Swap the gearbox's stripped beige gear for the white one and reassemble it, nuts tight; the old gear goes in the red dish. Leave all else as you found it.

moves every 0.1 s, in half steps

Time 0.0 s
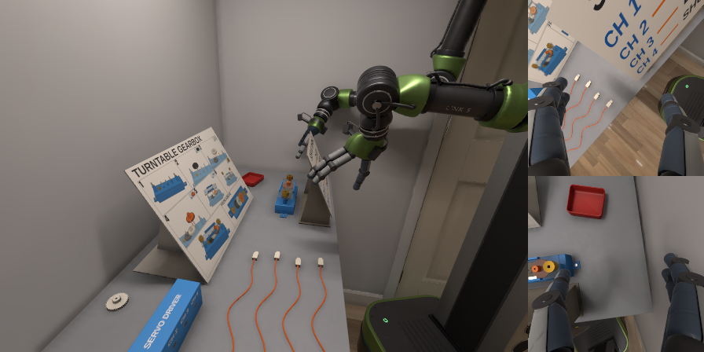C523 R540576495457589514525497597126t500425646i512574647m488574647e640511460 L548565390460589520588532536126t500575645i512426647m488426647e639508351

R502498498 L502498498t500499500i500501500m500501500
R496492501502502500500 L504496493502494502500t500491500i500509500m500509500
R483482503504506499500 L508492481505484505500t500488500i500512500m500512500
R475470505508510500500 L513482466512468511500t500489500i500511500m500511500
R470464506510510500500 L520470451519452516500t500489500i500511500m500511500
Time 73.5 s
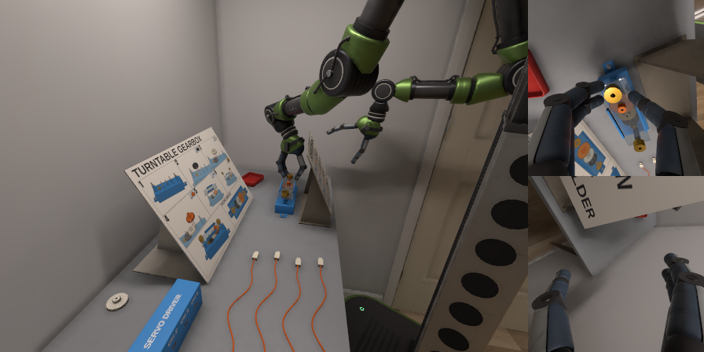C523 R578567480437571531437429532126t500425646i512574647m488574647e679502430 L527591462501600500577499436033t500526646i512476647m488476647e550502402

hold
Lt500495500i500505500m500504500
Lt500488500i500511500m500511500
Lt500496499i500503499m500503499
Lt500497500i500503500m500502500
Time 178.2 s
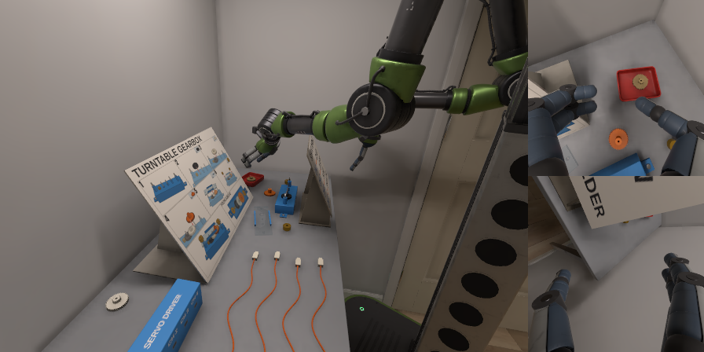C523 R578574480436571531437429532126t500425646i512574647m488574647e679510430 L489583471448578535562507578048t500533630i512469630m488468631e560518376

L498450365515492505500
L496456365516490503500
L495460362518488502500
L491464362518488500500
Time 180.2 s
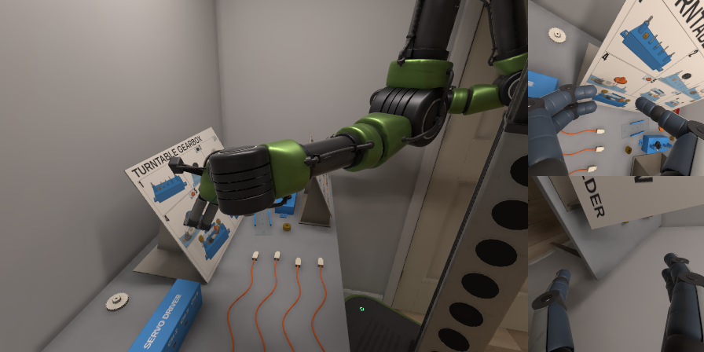C523 R578574479437571531437429531126t500425646i512574647m488574647e678510430 L465565356450575544501450587048t500533630i512469630m488468631e567519364

L419518386505464466500
L409528402497462465500
L401536415491460465500
L394546440484460466500
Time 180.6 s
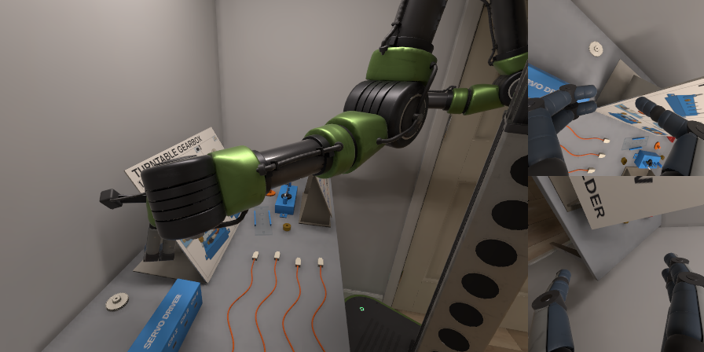C523 R578574479437571531436429531126t500425646i512574647m488574647e678510430 L452570340457583535476452584048t500533630i512469630m488468631e551517353

L391554462478462469500
L400558488473468474500
L413558507471476480500
L438550516474484487500
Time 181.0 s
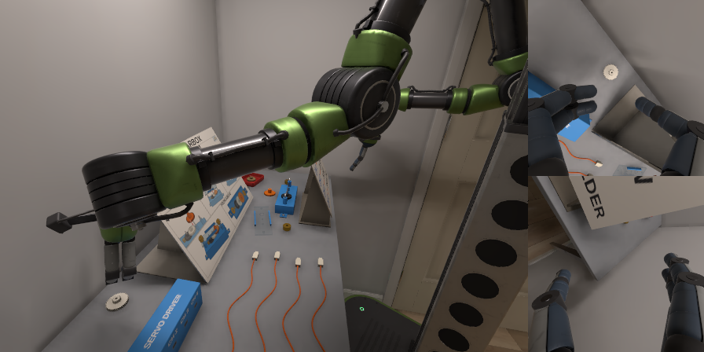C523 R578574479437571531436429531126t500425646i512574647m488574647e678510430 L435580335467593516452469582048t500533630i512469630m488468631e537512349

L460540518481490494500
L481524513488496498500
L495510507
hold
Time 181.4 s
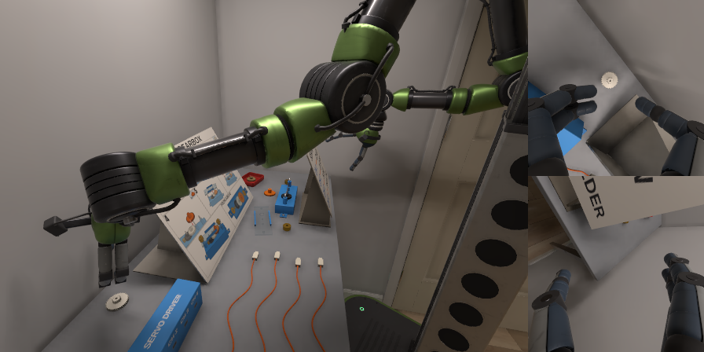C523 R578574479437571531436430531126t500425646i512574647m488574647e678510430 L429585337470595506448478583048t500533630i512469630m488468631e531510350

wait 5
L502498502
hold
hold
hold
R502502500 L504500501
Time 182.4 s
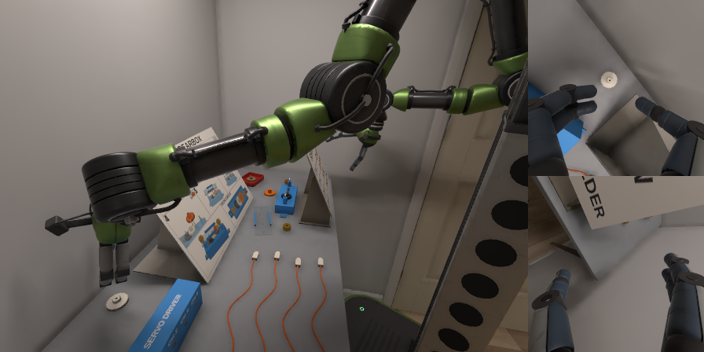C523 R578574479437571531436429531126t500425646i512574647m488574647e678510430 L429586338470595506448478583048t500533630i512469630m488468631e532510350

R502512500e500512500 L504510501e502514500
R502528500e500530500 L504528501e502532500
R504548501e500546500 L502546500e500546500
R502560500e500554500 L502560500e498552500
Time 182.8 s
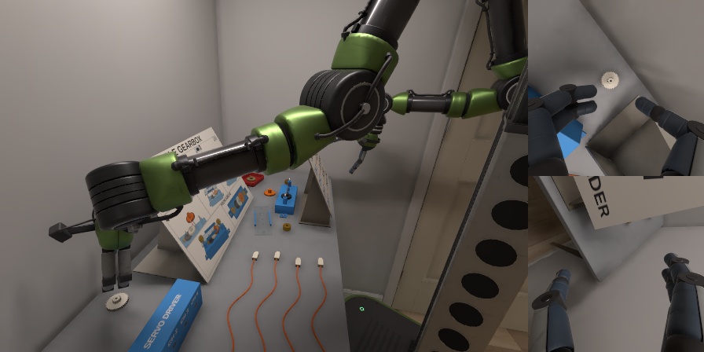C523 R578577479437571531436429531126t500425646i512574647m488574647e678514430 L429589338470595506448478583048t500533630i512469630m488468631e532514350

R502564500e500554500 L502562500e496552499
R502560500e500554500 L502558500e498552500
R504552501e500552500 L502550500e502554500
R504540501e502552498 L502536500e506556501
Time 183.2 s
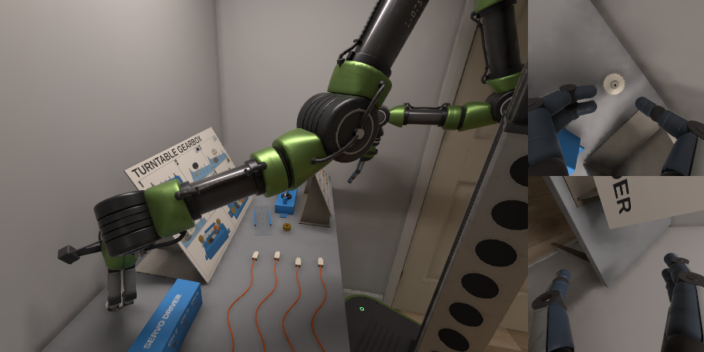C523 R577589479437571531437429531126t500425646i512574647m488574647e678523430 L429600338470595506448478583048t500533630i512469630m488468631e531523350

hold
hold
L502498498
hold
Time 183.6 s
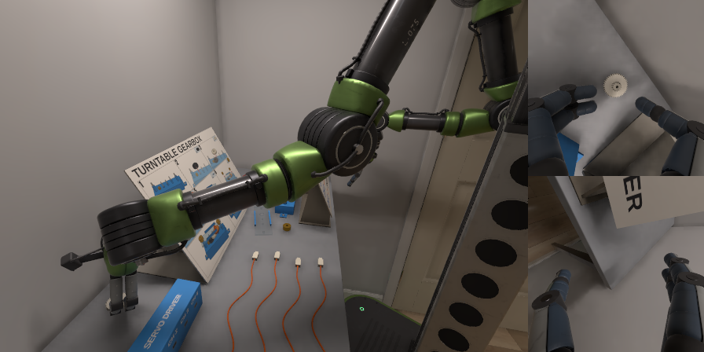C523 R578592479437571531436429531126t500425646i512574647m488574647e678527430 L429603338470595506448478583048t500533630i512469630m488468631e532528350

hold
hold
L502500500
L500502502498498498500
L498506502497496493500
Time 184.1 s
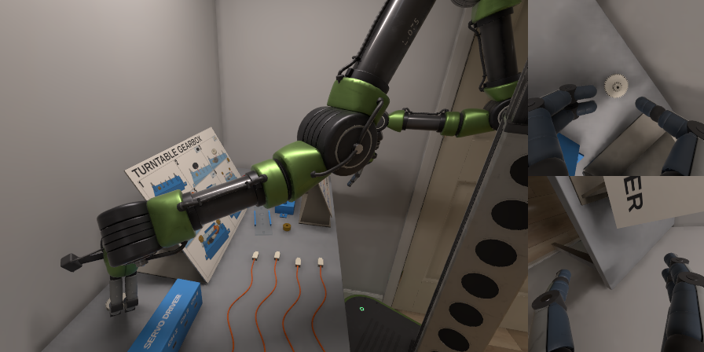C523 R578592479437571531436429531126t500425646i512574647m488574647e678527430 L429603338470595506448478583048t500533630i512469630m488468631e531527350

L496508501496496491500
L494510501496496489500
L494510501496496491500
L494510501496496491500
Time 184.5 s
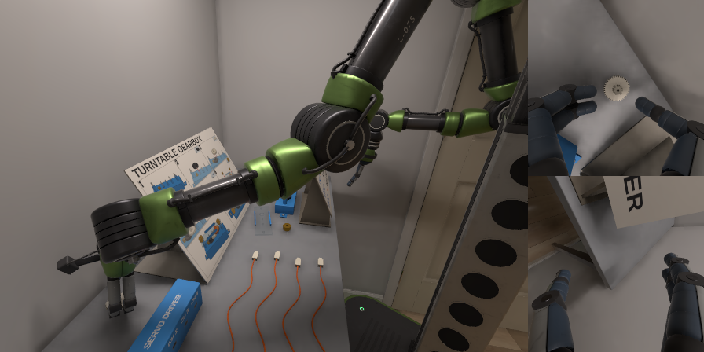C523 R578592479437571531436429531126t500425646i512574647m488574647e678527430 L428605338476597503445483582048t500533630i512469630m488468631e528526350

L498510502496496491500
L496510501496496491500
L498510502496496491500
L498512502496498491500
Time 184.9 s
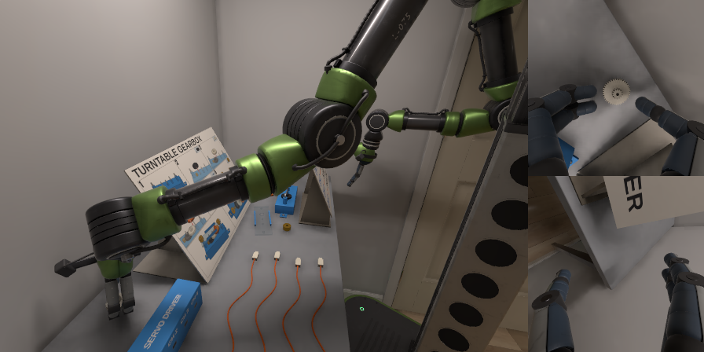C523 R578592479437571531436429531126t500425646i512574647m488574647e678527430 L427608338481598500442489581048t500533630i512469630m488468631e524524350

L498510502496498491500
L500510502496498491500
L500510500496496491500
L500508500497496493500
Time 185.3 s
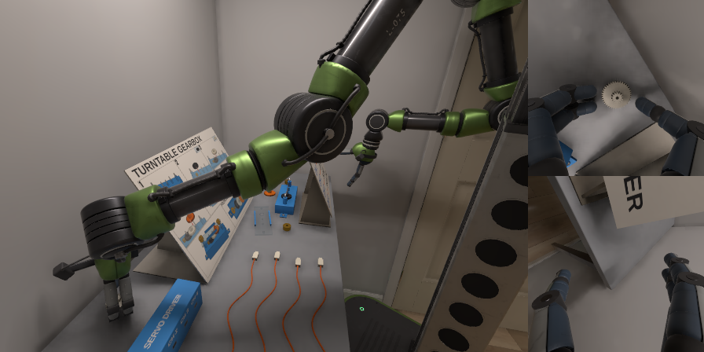C523 R578592479437571531436429531126t500425646i512574647m488574647e678527430 L426610338486599498441494580048t500533630i512469630m488468631e520521349

L502508500497496493500
L502506500497498495500
hold
hold
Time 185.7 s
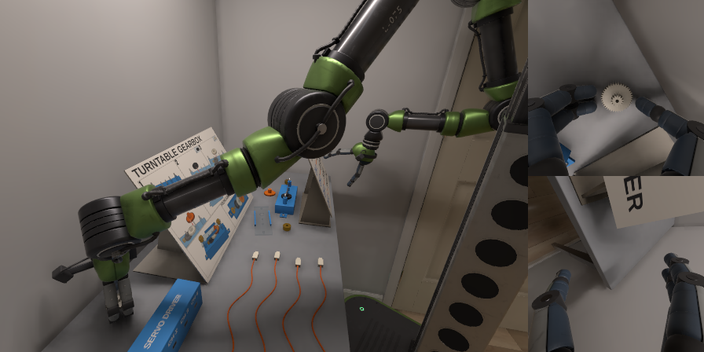C523 R578592479437571531436429531126t500425646i512574647m488574647e678527430 L426611338490599496439497579048t500533630i512469630m488468631e518520349

hold
Lt500499500i500501500m500501500
Lt500495500i500505500m500505500
hold
Lt500495500i500505500m500505500
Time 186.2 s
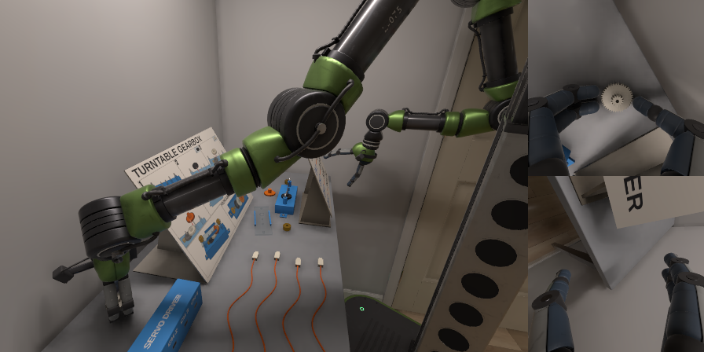C523 R578592479437571531436429531126t500425646i512574647m488574647e678527430 L426611338490599496439497579040t500529630i512472630m488472631e518520349

Lt500495500i500505500m500505500
Lt500495500i500505500m500505500
Lt500495500i500505500m500505500
Lt500495500i500505500m500505500
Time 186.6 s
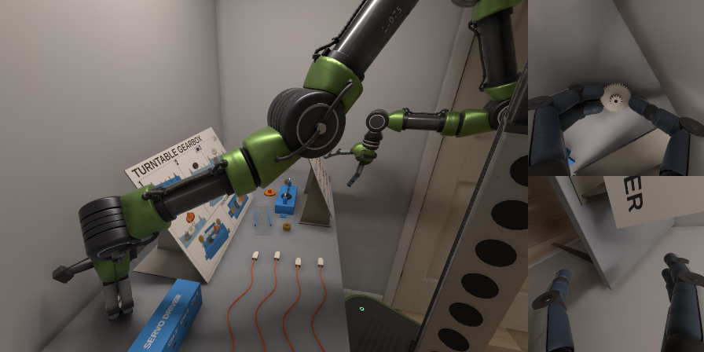C523 R578592479437571531436429531126t500425646i512574647m488574647e678527430 L426611338490599496439497579029t500524630i512478631m488477631e518520349

Lt500497500i500505500m500505500
Lt500498499i500501499m500502499
Lt500496497i500502498m500503498
hold
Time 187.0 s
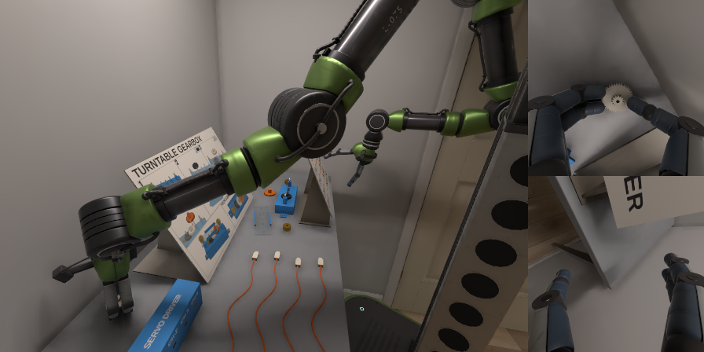C523 R578592479437571531436429531126t500425646i512574647m488574647e678527430 L426611338490599496439497579026t500522629i512479630m488479631e518520349

Lt500494498i500504499m500505498
Lt500494498i500505499
Lt500493498m500506498
Lt500493497i500506498m500507498
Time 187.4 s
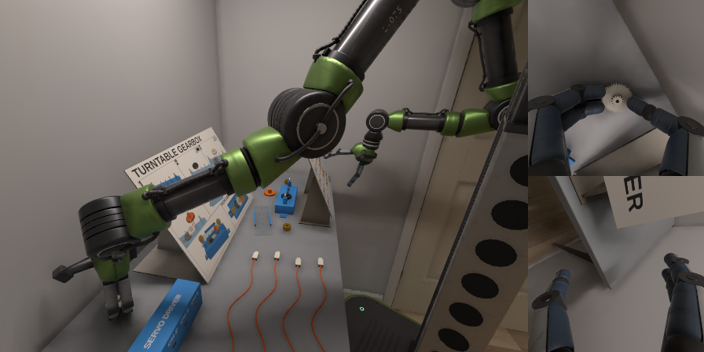C523 R578592479437571531436429531126t500425646i512574647m488574647e678527430 L426611338490599496439497579026t500522629i512479631m488479631e518520349

Lt500492497
L502496500
L504490501t500491496i500507497m500508496
L504482501502502502500
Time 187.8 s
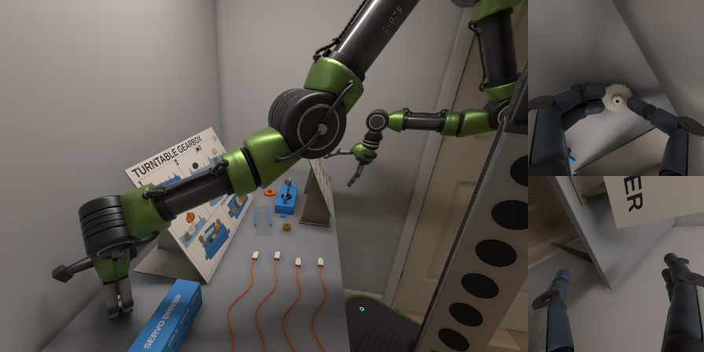C523 R578592479437571531436430531126t500425646i512574647m488574647e678527430 L427611338490599496439497579026t500522629i512479631m488479631e518520349

L506476499503502507500
L511472498507506516500
L517468497511510527500
L519470498515512529500
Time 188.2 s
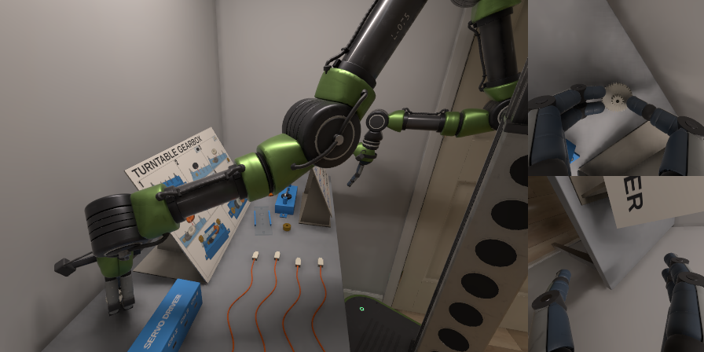C523 R578592479437571531436429531126t500425646i512574647m488574647e678527430 L428606338480598501443488581026t500522629i512479631m488479631e525524350

L516472499513510527500
L510480500508506520500
hold
hold
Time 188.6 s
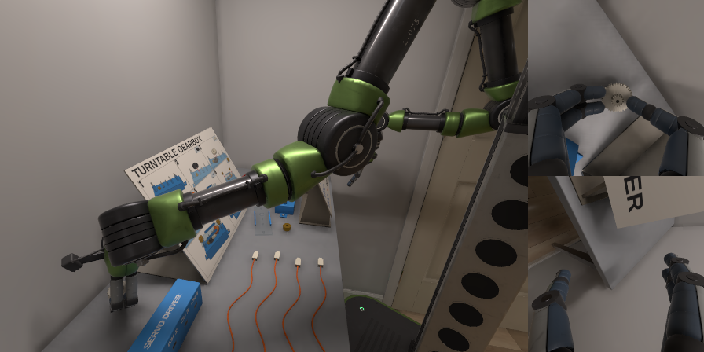C523 R578592479437571531436429531126t500425646i512574647m488574647e678527430 L429603338470595506448478583026t500522629i512479631m488479631e532527350

hold
R502498500 L502496498
R502490498e500490500 L502488498e498490500
R502474498e500474500 L502472498e498474500
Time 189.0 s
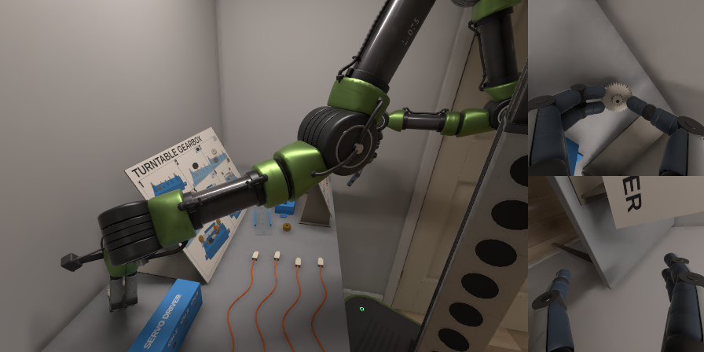C523 R578591479437571531436429531126t500425646i512574647m488574647e678527430 L429603338470595506448478582026t500522629i512479631m488479631e532527350

R502454500e500458500 L502454500e500458500
R504440501e500448498 L502438500e502450500
R504436501e500446498 L502432500e504448501
R504438501e502446500 L504436501e502448500
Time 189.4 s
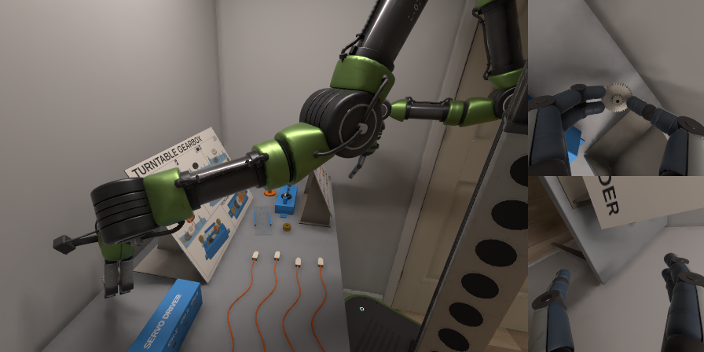C523 R578581479437571531436429531126t500425646i512574647m488574647e679519430 L429593338469595506448478582026t500522629i512479631m488479631e532520350

R502444500e500446500 L504442501e500448500
R502446500e500446500 L504446501e500446500
R502448500e500446500 L502446500e498446500
R502456500e500448500 L502452500e496444499
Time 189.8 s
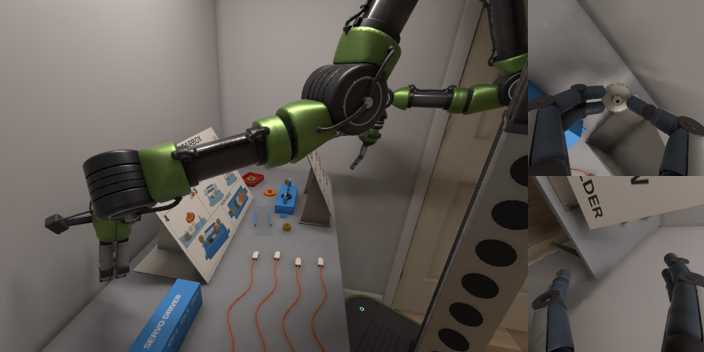C523 R578572479437571531436429531126t500425646i512574647m488574647e679510430 L429584338470595506448478582026t500522629i512479631m488479631e532511350

R502470500e498458502 L502468500e494454499
L502484500
hold
hold
hold
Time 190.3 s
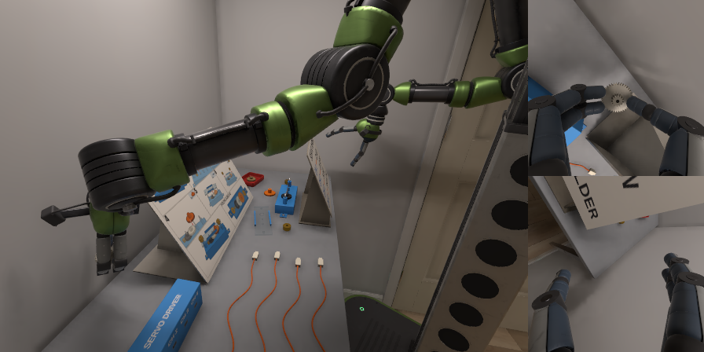C523 R578569479437571531436430531126t500425646i512574647m488574647e678505430 L429581338470595506448478582026t500522629i512479631m488479631e532505350

hold
L504478501
L504456501
L506424501502502502500
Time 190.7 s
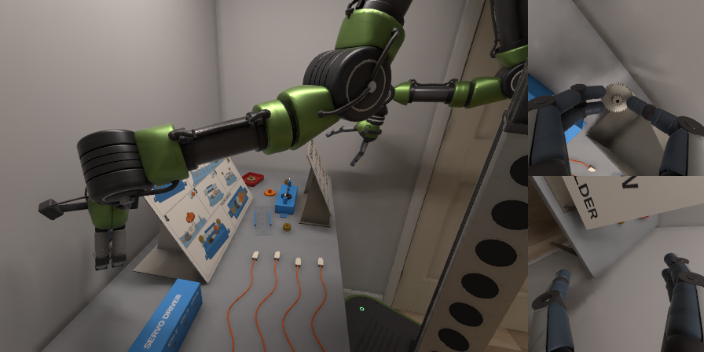C523 R577569479437571531436429531126t500425646i512574647m488574647e678505430 L429577338469595506448478583026t500522629i512479631m488479631e533505350

L512402502504504503500
L520386504507508505500
L529384506509512508500
L538398512510516510500
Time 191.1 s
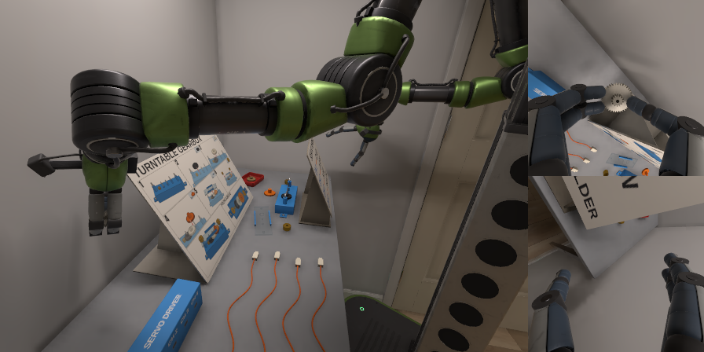C523 R578569479437571531436429531126t500425646i512574647m488574647e678505430 L431561338467594510452474584026t500522629i512479631m488479631e538508352

L546418515512520513500
L553440523511526515500
L559456530511532515500
L571472545509538516500
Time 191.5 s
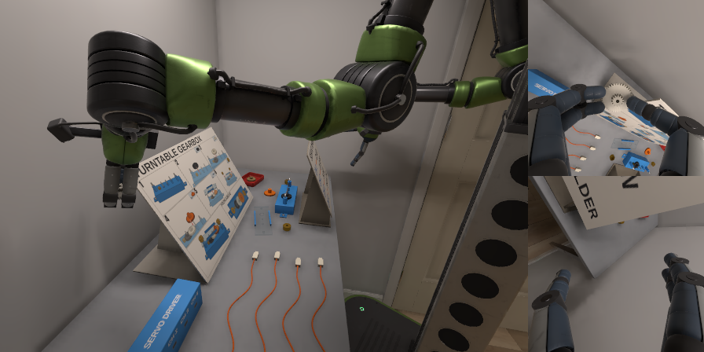C523 R578569479437571531436429531126t500425646i512574647m488574647e678505430 L439549342462590521466466588026t500522629i512479631m488479631e544510353

L580486557507544518500
L591502573502550521500
L597514585498556522500
L597524595492558521500
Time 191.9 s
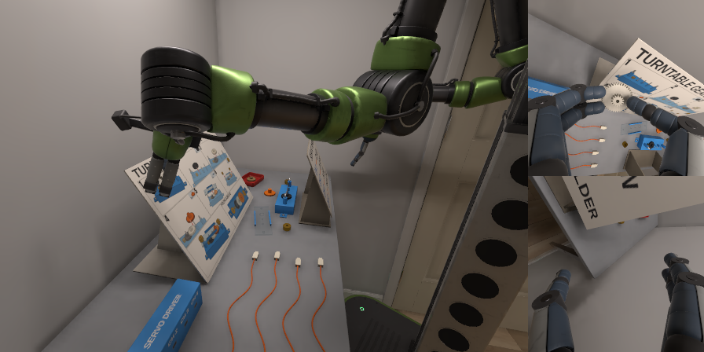C523 R578569479437571531436429531126t500425646i512574647m488574647e678505430 L456549355459585534500462593026t500522629i512479631m488479631e554513357

L595530598488558518500
L590536600485558515500
L588538601483558515500
L585540603479558512500
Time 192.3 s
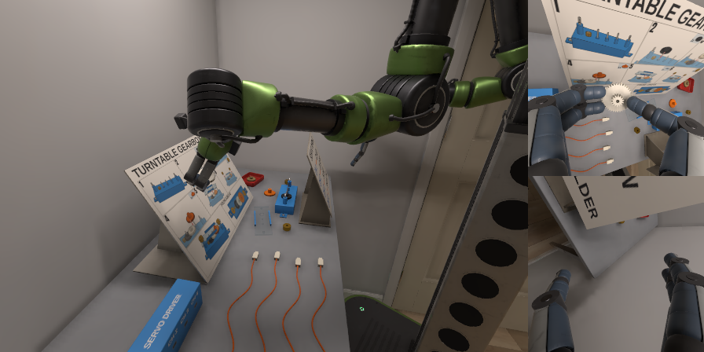C523 R578569479437571531436429531126t500425646i512574647m488574647e678505430 L471555373463584539535473590026t500522629i512479631m488479631e565514363

L583542604479556512500
L581544606478556510500
L581544606478556510500
L578544607476558507500
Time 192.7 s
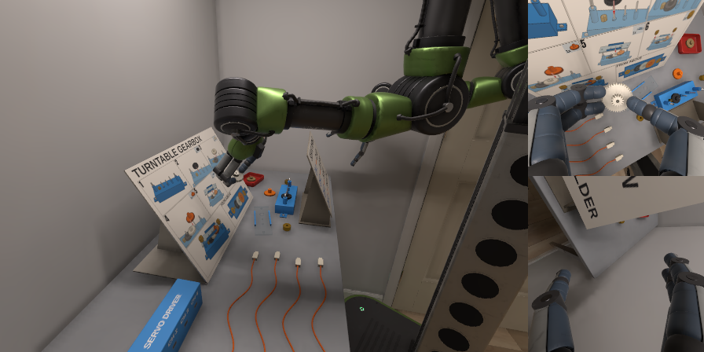C523 R578569479437571531436429531126t500425646i512574647m488574647e678505430 L485563391471588538564488576026t500522629i512479631m488479631e575514366

L576546607476558507500
L575546607475558505500
L575548607475558503500
L572548608475558501500
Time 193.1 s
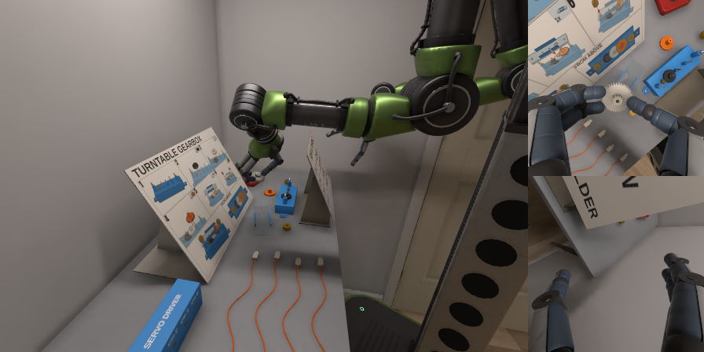C523 R578569479437571531437429531126t500425646i512574647m488574647e678505430 L498571409480592532586500551026t500522629i512479631m488479631e578514363

L570550608476558499500
L570552608476558499500
L570554608476560497500
L570556608478560496500
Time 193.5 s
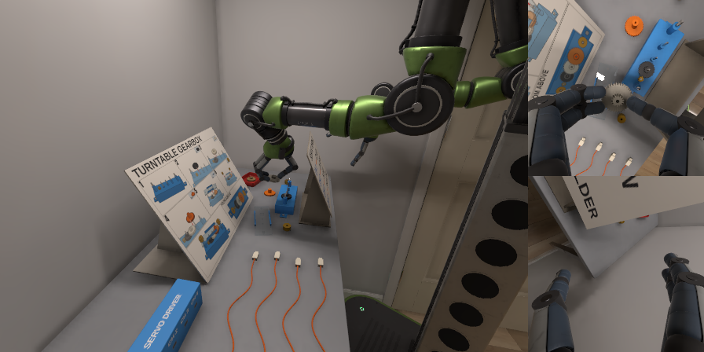C523 R578569479437571531436429531126t500425646i512574647m488574647e678505430 L510580428490597523598505518026t500522629i512479631m488479631e571514364

L567556605479558494500
L561554594481552492500
L553550580483546493500
L539542559487534493500
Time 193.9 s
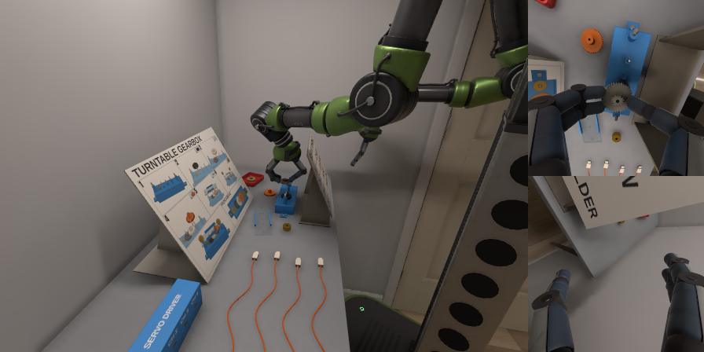C523 R578569480437571531436430532126t500425646i512574647m488574647e678505430 L520590443500599513599502487026t500522629i512479631m488479631e560513375

L527532538491522496500
L515524519496512497500
L507518505
hold
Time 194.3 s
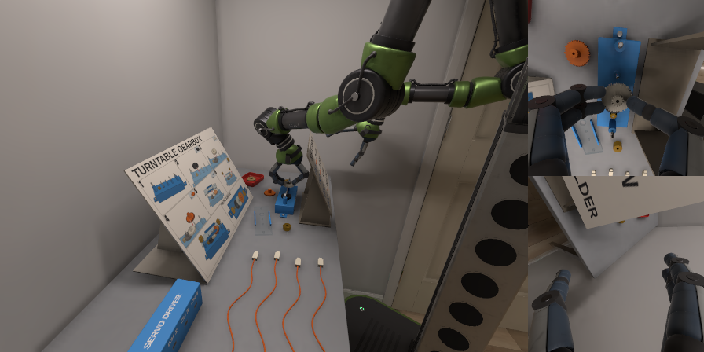C523 R578569480437571531437429532126t500425646i512574647m488574647e678505430 L523594447502599510598500479026t500522629i512479631m488479631e556512381

hold
hold
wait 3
L501500496
hold
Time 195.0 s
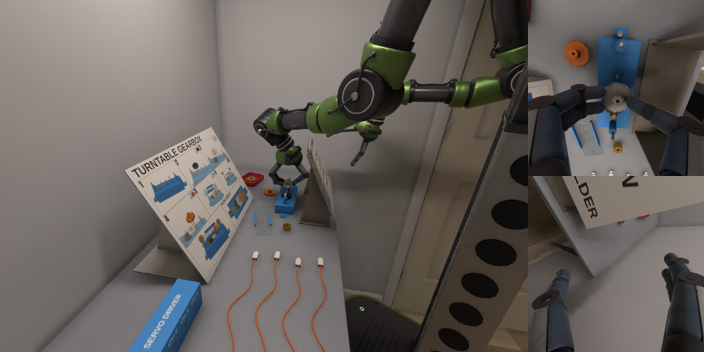C523 R578569480437571531437429532126t500425646i512574647m488574647e678505430 L523595447502599511598500480026t500522629i512479631m488479631e556512381

hold
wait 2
L500498498
L498498498
hold
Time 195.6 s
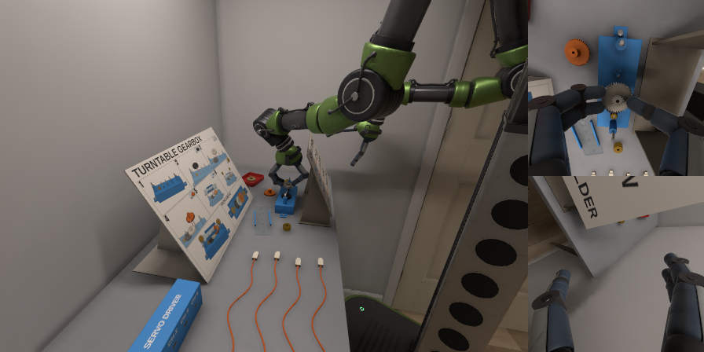C523 R578569480437571531437429532126t500425646i512574647m488574647e678505430 L522595446502599511598500480026t500522629i512479631m488479631e556512381

L498500498
L500502498t500491496i500508496
hold
L502502498
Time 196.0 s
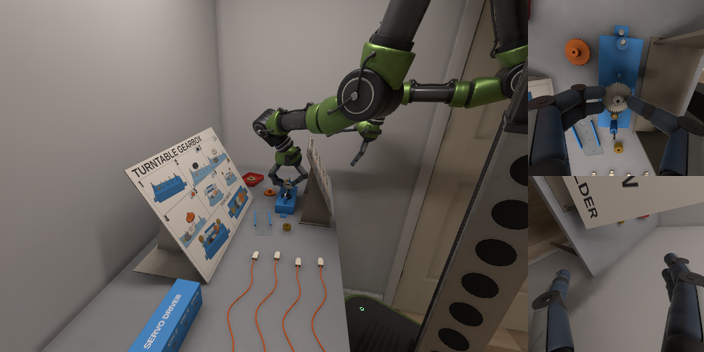C523 R578569480437571531436429532126t500425646i512574647m488574647e678505430 L522595446502599511598500480026t500522629i512479630m488479631e556512381

L502502498
L502504498
hold
L500504498
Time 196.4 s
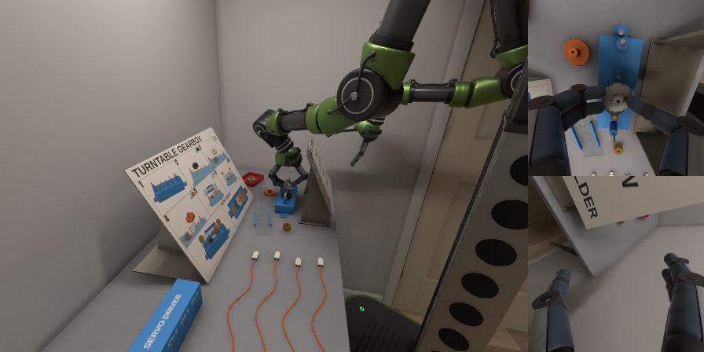C523 R578569480437571531437429532126t500425646i512574647m488574647e678505430 L522596446502599511598500480026t500522630i512480630m488479631e556512381

hold
L500502498
L502502498
L502502498
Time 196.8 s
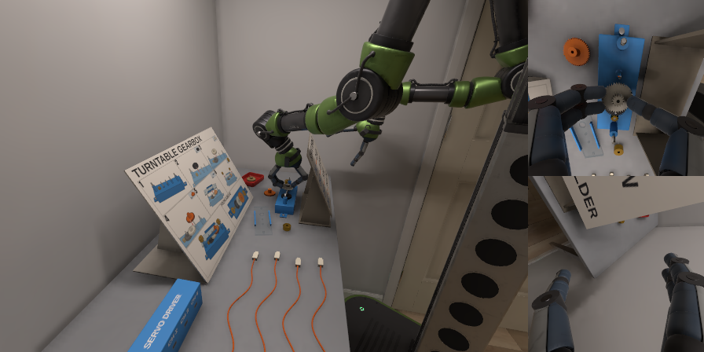C523 R578569480437571531436429532126t500425646i512574647m488574647e678505430 L522596446502599510598500480026t500522630i512480630m488479631e555512382

L502502498
L500504498
L500506498
L500510498
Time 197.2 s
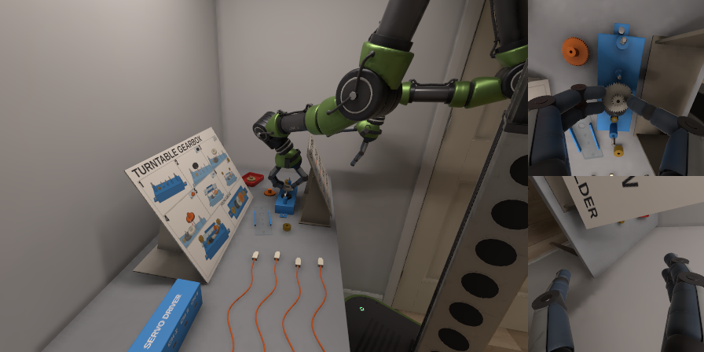C523 R578569480437571531437429532126t500425646i512574647m488574647e678505430 L522597446502599511598500480026t500522630i512480630m488479631e555511382

L502510500
L502512500
L502510498
L500510498
